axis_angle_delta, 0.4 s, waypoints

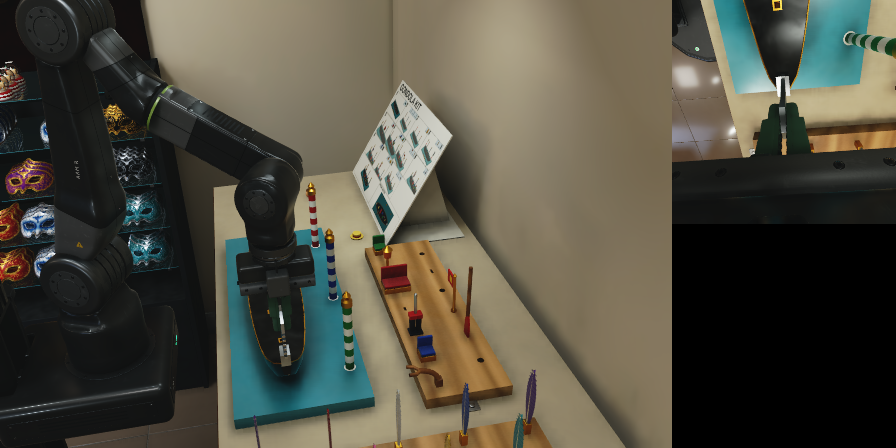R 379 -204 182, 0 0 -100, 100 0 0, 4. Base. Camera 353 -1007 805, 13 86 -50, 98 -18 -5

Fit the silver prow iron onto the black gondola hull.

position: 0.0 -0.1 0.0; rotation: 0.14 0.08 -0.99 0.2; gripper: 1.7
